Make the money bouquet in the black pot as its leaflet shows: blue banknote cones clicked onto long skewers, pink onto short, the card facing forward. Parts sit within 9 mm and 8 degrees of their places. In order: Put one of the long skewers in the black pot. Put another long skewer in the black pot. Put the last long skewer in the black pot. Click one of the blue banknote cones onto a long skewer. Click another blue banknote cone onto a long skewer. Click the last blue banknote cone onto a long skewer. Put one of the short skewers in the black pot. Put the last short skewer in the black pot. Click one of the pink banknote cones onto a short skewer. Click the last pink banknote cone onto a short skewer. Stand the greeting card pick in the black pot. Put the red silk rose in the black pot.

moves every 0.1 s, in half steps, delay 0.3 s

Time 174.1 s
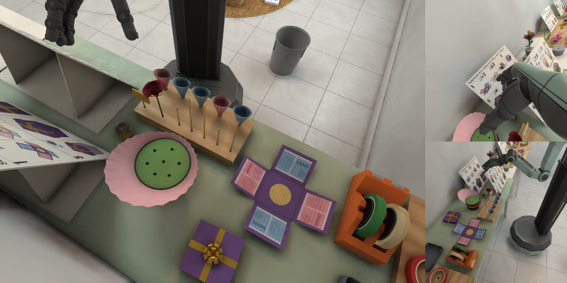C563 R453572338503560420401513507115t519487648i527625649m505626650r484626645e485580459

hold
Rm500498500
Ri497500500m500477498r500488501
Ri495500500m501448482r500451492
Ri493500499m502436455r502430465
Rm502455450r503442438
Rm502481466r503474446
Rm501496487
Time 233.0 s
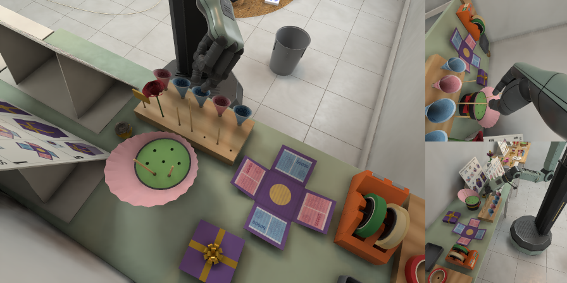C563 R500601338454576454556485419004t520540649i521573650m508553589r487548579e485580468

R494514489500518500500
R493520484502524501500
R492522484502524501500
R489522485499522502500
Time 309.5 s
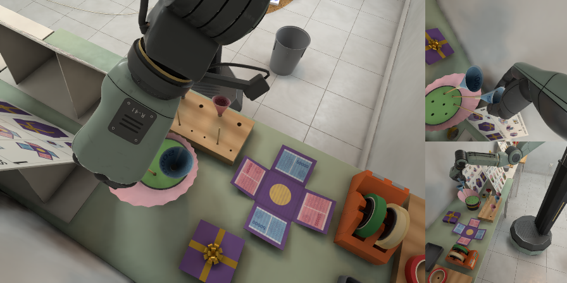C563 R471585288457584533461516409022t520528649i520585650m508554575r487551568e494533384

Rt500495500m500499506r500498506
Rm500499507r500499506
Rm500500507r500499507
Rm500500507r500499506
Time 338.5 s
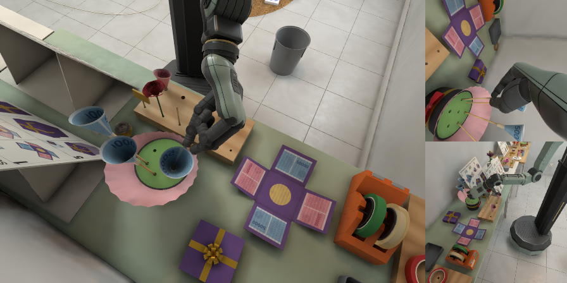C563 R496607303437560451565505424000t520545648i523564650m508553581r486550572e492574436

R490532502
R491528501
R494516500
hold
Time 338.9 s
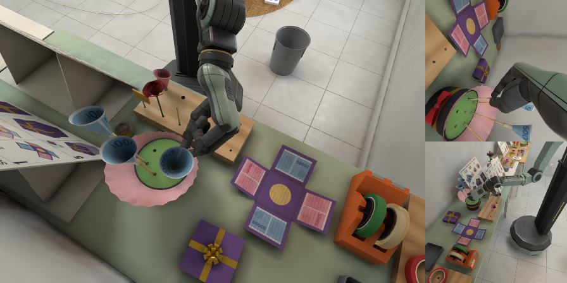C563 R494613303437560451565505424000t520545648i523564650m508553581r486550572e492575436

hold
R502500501
Rt501503499i500497499
R500500500t500501500i500499500
Rt500499500i500501500
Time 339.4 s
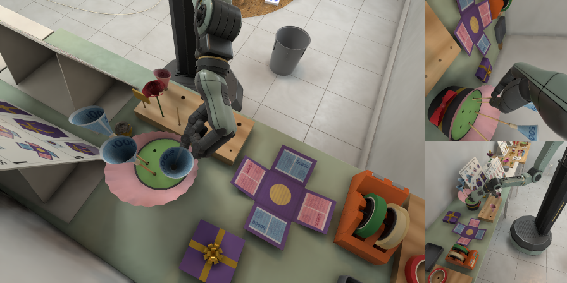C563 R493616303437560451565505424000t520545648i523564650m508553581r486550572e491575437

hold
Rt500499500i500501500
Rt500499500i500501500
Rt500497500i500503500
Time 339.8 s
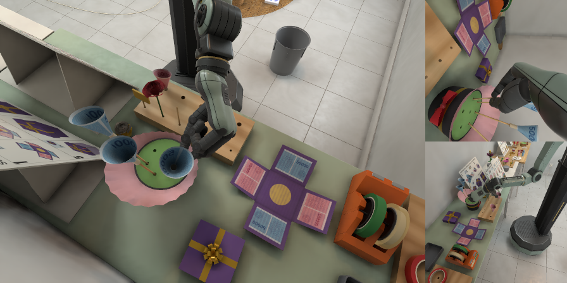C563 R493616303437560451565505424000t520545648i522565650m508553581r486550572e491575437

Rt500496500i499504500
Ri499506500m500500504r500499503
Rt500499500m500500503r500498505
Rm500500503r500499506
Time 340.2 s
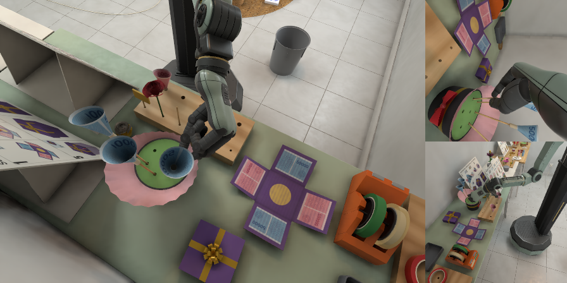C563 R493616303437560451565505424000t519543648i522567650m508553581r486550572e491575437

Rm500500503
Rr500500502
Rm500500503r500500501
R502498501m499500503
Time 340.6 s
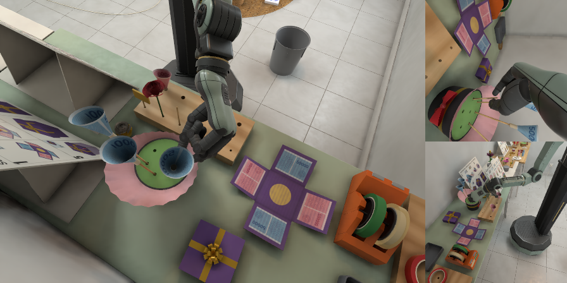C563 R493616303437560451565505424003t519540648i521572650m508553584r486549577e491575437

R514488508r500500501
R528476520500502500500
R535470532499506497500m500500501
R533470542498510495500t500499500
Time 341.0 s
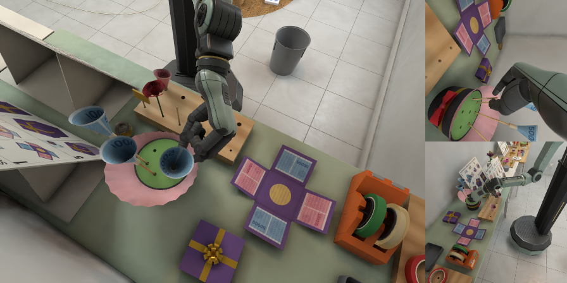C563 R494616303437560451565505424003t519540648i521573650m508552589r486549579e491575437

R528474553498518490500
R521478560496524488500
R510486565495528485500
R499496566496530483500
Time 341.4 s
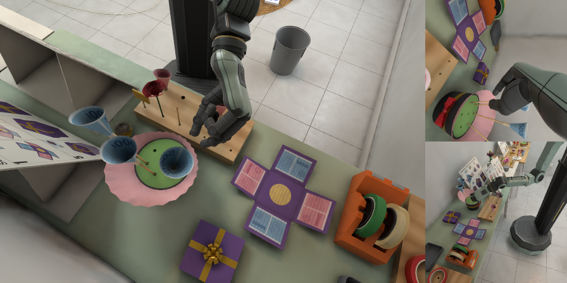C563 R501610311437562453560502420003t519540648i521573650m508552590r486549580e493576441

R487508564496532483500
R476518559496532483500
R466526551495530485500
R463530543496528488500
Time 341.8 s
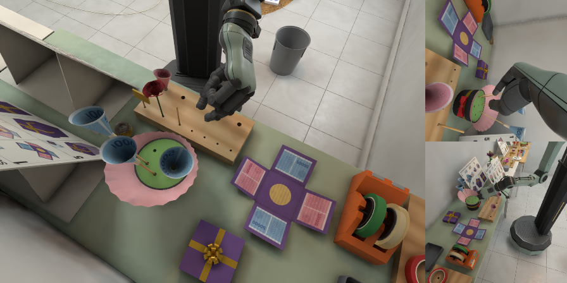C563 R502608326436568464542492410004t519539648i521573650m508552590r486549580e492578451

R467526532498522490500
R476520522499514493500
R487510510
R497504503500502500500
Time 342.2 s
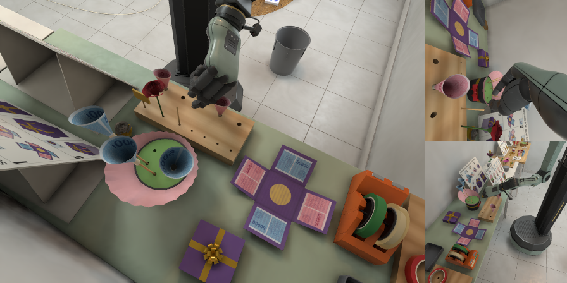C563 R495614337438575476521486403004t519539648i521573650m508552590r486549580e489580459

hold
R500500500
R496502498
R486516497
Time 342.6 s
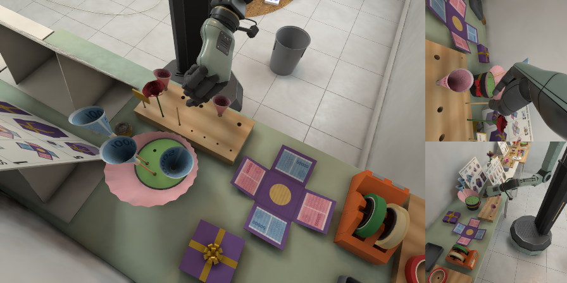C563 R493616339439576478516485402004t519539648i521573650m508552590r486549580e488580461

R477530493502502501500
R473534491
R475530492
R480526496
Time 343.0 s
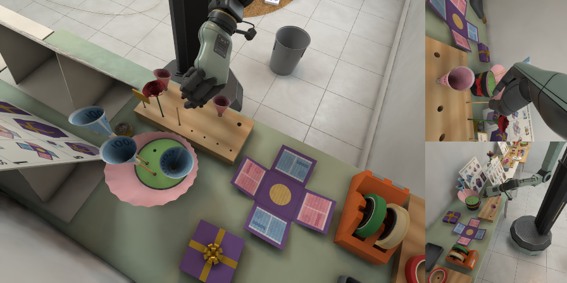C563 R491618339438576479515485402004t519539648i521573650m508552590r486549580e488580461

R486520498
R490510498
hold
R500500500
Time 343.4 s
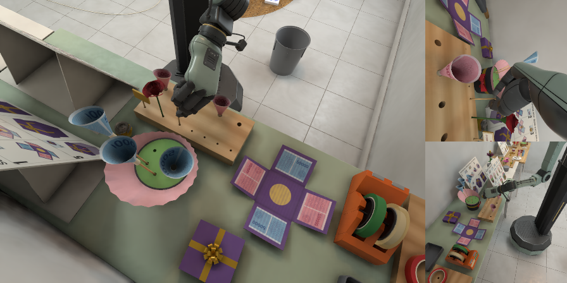C563 R486625337438576480515486402004t519539648i521573650m508552590r486549580e488580461

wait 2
R502500501
hold
R502500501
hold
